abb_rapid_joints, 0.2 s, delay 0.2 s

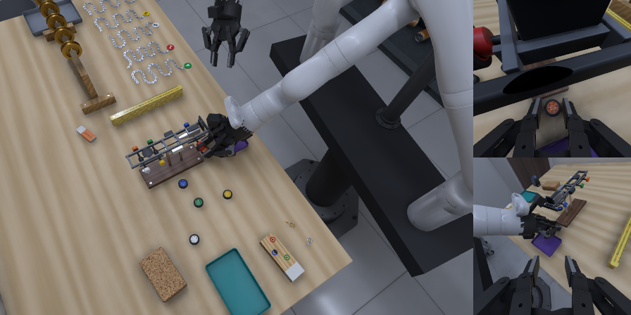R joints -74 46 -78 125 -9 21 59, 468 -245 170, 38 69 -62, 72 -64 -27, 40. L joints 76 53 41 102 6 -1 -54, 577 -75 27, 69 -12 -71, -18 -98 0, 32. Camera 744 364 828, -25 -41 -88, -91 40 7
T_ROB_R: MoveAbsJ [-73.8,46.2,-77.8,124.9,-8.8,21.2,58.5], vmax, fine, tool0;
T_ROB_R: g_MoveTo 40.0;
T_ROB_L: MoveAbsJ [75.8,53.1,41.0,101.8,5.7,-0.6,-53.7], vmax, fine, tool0;
T_ROB_L: g_MoveTo 31.9;

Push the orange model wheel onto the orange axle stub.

T_ROB_L: MoveAbsJ [75.8,53.2,41.0,101.7,5.7,-0.5,-53.7], vmax, fine, tool0;
T_ROB_L: g_MoveTo 1.1;
